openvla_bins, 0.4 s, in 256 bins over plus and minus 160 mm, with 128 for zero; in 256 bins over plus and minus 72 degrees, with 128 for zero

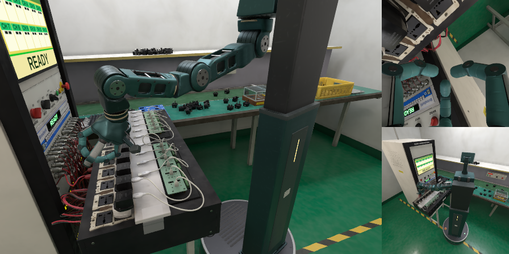R -288 95 571, -61 78 16, -58 -31 -75, 22, tips 0 -22 136, 16 9 136, -16 9 136. Base. Camera 540, -2 -91 -41

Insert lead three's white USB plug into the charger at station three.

133 117 159 112 195 156 39 128 129 128 130 129 129 126 129 129 128 128 128
